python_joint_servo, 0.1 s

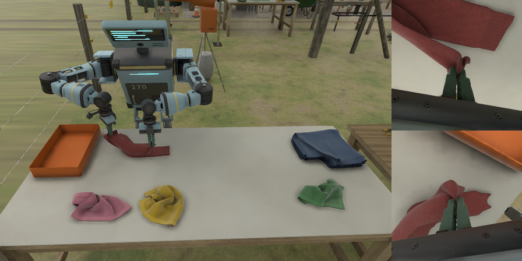R joints 121 47 -103 123 -92 81 -51, 416 -193 99, 0 0 -100, -81 -59 0, 4. L joints 111 20 -90 96 -110 86 -102, 541 51 98, 26 2 -97, -2 100 1, 5. Torso joints 411. Base. Camera 1580 203 931, -81 6 -58, 7 100 1
right.servo_j([2.120, 0.828, -1.797, 2.144, -1.607, 1.406, -0.884])
right.gripper.move(0.004)
left.servo_j([1.931, 0.352, -1.578, 1.676, -1.926, 1.493, -1.782])
left.gripper.move(0.005)
torso.move(0.411)
base.move(0.000, 0.000, 0.000)

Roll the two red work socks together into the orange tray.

right.servo_j([2.091, 0.821, -1.813, 2.179, -1.659, 1.385, -0.835])
right.gripper.move(0.006)
left.servo_j([1.908, 0.376, -1.595, 1.725, -1.956, 1.480, -1.751])
left.gripper.move(0.007)
